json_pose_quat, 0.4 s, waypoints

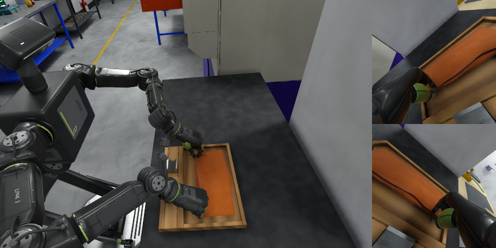R 535 -311 27, 2 0 -100, 100 -1 2, 0, tips 16 46 123, 15 62 125, 7 45 62, -10 43 56, -22 42 51. L 539 -82 27, 3 -1 -100, -100 1 -3, 0, tips 16 -48 124, 16 -64 125, 7 -45 63, -10 -43 56, -22 -42 51. Base. Camera 545 -674 709, -3 76 -65, 100 -3 -8
{"right": {"position": [0.535, -0.311, 0.027], "rotation": [0.009, 0.709, 0.705, 0.009], "gripper": 0.000, "thumb": [0.016, 0.046, 0.123], "index": [0.015, 0.062, 0.125], "middle": [0.007, 0.045, 0.062], "ring": [-0.010, 0.043, 0.056], "little": [-0.022, 0.042, 0.051]}, "left": {"position": [0.539, -0.082, 0.027], "rotation": [0.007, -0.705, 0.709, -0.012], "gripper": 0.000, "thumb": [0.016, -0.048, 0.124], "index": [0.016, -0.064, 0.125], "middle": [0.007, -0.045, 0.063], "ring": [-0.010, -0.043, 0.056], "little": [-0.022, -0.042, 0.051]}, "base": [0.000, 0.000, 0.000]}

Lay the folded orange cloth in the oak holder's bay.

{"right": {"position": [0.533, -0.311, 0.024], "rotation": [0.004, 0.709, 0.705, 0.004], "thumb": [0.016, 0.053, 0.121], "index": [0.017, 0.053, 0.122], "middle": [0.007, 0.045, 0.063], "little": [-0.021, 0.041, 0.052]}, "left": {"position": [0.536, -0.081, 0.023], "rotation": [0.002, -0.704, 0.710, -0.007], "thumb": [0.016, -0.058, 0.120], "index": [0.017, -0.054, 0.122], "little": [-0.021, -0.041, 0.051]}}
